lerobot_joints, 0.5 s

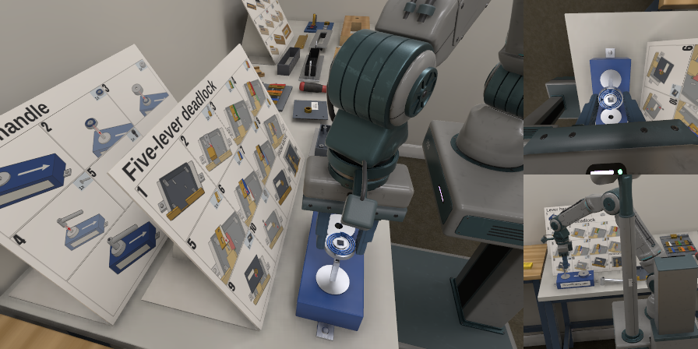R joints -47 31 8 90 -5 59 143, 390 436 122, 0 -1 -100, 100 7 0, 41. Torso joints 487. Base. Camera 420 712 452, 21 -74 -64, -97 -26 -2
{"j1.pos": -47.2, "j2.pos": 31.1, "j3.pos": 8.1, "j4.pos": 90.2, "j5.pos": -5.2, "j6.pos": 59.2, "j7.pos": 142.6, "grip.pos": 37, "t1.pos": 487.3, "forward.pos": 0.0, "left.pos": 0.0, "turn_left.pos": 0.0}

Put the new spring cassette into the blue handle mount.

{"j1.pos": -48.8, "j2.pos": 32.5, "j3.pos": 7.1, "j4.pos": 88.8, "j5.pos": -4.9, "j6.pos": 58.9, "j7.pos": 147.1, "grip.pos": 28, "t1.pos": 486.2, "forward.pos": 0.0, "left.pos": 0.0, "turn_left.pos": 0.0}
